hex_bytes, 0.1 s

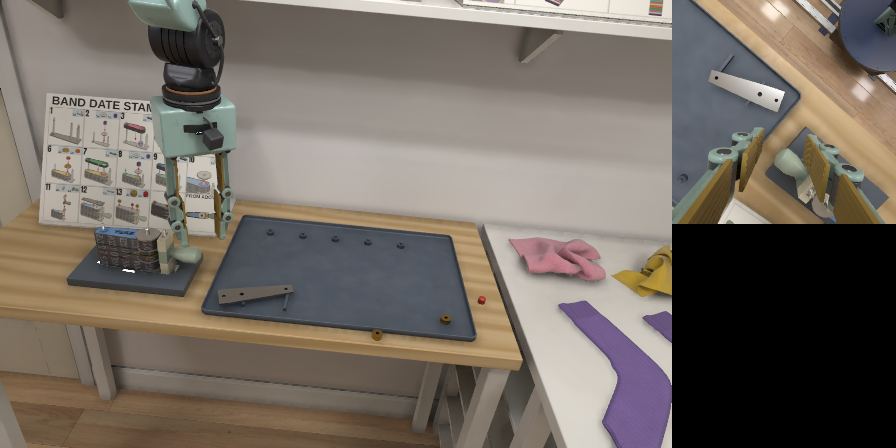R -211 495 776, 0 100 0, -88 0 -48, 55. Base. Camera 644, 4 52 86, 100 -8 0

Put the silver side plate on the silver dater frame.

8447EA83180380762AAF9800800800
